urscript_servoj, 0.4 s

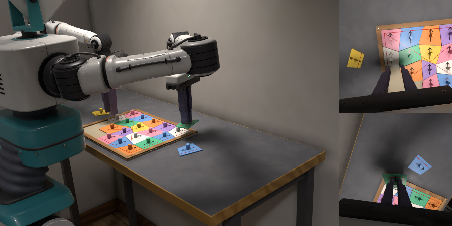R joints 98 49 -96 105 -85 88 -43, 452 -225 66, 0 0 -100, -99 -15 0, 12. L joints 107 33 -106 115 -80 77 -105, 387 108 58, 1 -1 -100, -7 -100 1, 32. Torso joints 329. Base. Camera -442 -1071 515, 66 68 -33, 70 -71 -8
servoj([1.7122, 0.8508, -1.6838, 1.8356, -1.4857, 1.5440, -0.7440]) # right
rq_move(232) # right
servoj([1.8619, 0.5809, -1.8551, 2.0100, -1.4026, 1.3507, -1.8306]) # left
rq_move(190) # left
set_torso([0.329])
set_base([0.000, 0.000, 0.0000])

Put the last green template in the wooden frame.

servoj([1.7240, 0.6370, -1.6836, 1.9554, -1.4582, 1.5037, 0.1487]) # right
rq_move(255) # right
servoj([1.8784, 0.7359, -1.9051, 1.9881, -1.4092, 1.3639, -1.9804]) # left
set_torso([0.332])
set_base([0.000, 0.000, -0.0002])
